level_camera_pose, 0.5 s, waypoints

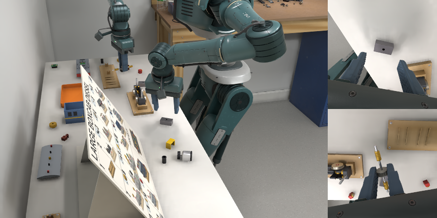R -155 541 1285, 1 100 1, -47 0 88, 18. L 10 572 1016, 8 97 25, -95 0 30, 58. Base. Camera 1485, 0 49 87, 100 0 0
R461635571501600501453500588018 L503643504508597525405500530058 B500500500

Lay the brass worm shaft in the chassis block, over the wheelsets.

R474630547500600501400500503000 L503643504508597525404500530058
